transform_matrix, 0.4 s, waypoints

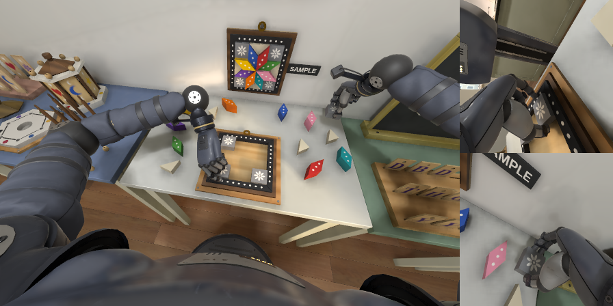R 644 -308 92, 0 0 -100, 99 -17 0, 44, tips 15 15 124, 24 74 125, 6 74 125, -10 41 58, -21 40 53. L 363 74 36, -2 -50 -87, 100 -3 -1, 37, tips 14 -10 124, 14 -80 125, 7 -44 63, -10 -42 57, -22 -41 51. Base. Camera 121 10 491, 56 8 -83, 14 -99 0
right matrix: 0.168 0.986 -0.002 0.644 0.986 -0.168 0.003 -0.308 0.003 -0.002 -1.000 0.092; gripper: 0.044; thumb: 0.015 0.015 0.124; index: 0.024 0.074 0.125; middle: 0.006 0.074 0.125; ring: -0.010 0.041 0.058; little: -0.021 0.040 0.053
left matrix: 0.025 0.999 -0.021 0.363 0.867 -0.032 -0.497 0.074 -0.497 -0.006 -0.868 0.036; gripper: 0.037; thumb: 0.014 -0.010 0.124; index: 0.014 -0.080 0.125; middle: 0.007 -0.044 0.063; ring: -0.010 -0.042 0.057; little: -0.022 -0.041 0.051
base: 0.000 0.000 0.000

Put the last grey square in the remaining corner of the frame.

right matrix: 0.120 0.993 0.001 0.592 0.993 -0.120 0.001 -0.224 0.001 0.001 -1.000 0.104; gripper: 0.029; thumb: 0.016 0.029 0.122; index: 0.023 0.068 0.124; middle: 0.006 0.067 0.123; ring: -0.010 0.041 0.057; little: -0.021 0.041 0.052
left matrix: -0.012 1.000 0.002 0.361 0.913 0.012 -0.407 0.088 -0.407 -0.003 -0.914 0.082; gripper: 0.039; thumb: 0.015 -0.010 0.124; index: 0.015 -0.084 0.125; middle: 0.006 -0.044 0.074; ring: -0.010 -0.041 0.064; little: -0.022 -0.040 0.056
